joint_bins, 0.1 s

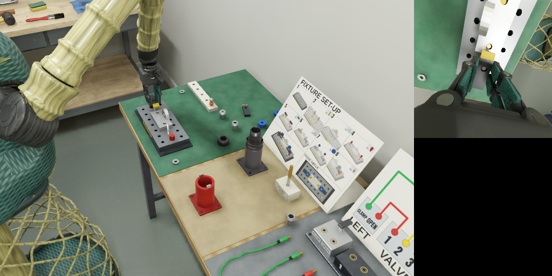R joints 131 8 27 115 128 33 -7, 639 -56 946, -1 -1 -100, -92 38 1, 26. Torso joints 709. Camera -216 -1115 1894, 57 50 -66, 66 -75 0

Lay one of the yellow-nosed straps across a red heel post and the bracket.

127 127 127 128 127 126 129 3 128
